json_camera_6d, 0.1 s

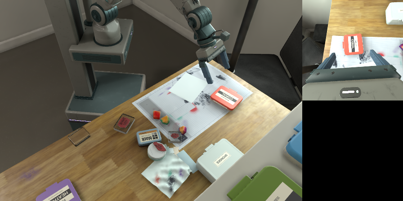R 264 -108 948, 41 84 37, -69 54 -48, 110. Camera 1495, 1 -66 -75
{"arm": {"position": [0.264, -0.108, 0.948], "rotation": [0.602, 0.055, -0.797, -0.687, 0.544, -0.481], "gripper": 0.110}}

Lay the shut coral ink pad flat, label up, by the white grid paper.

{"done": true}
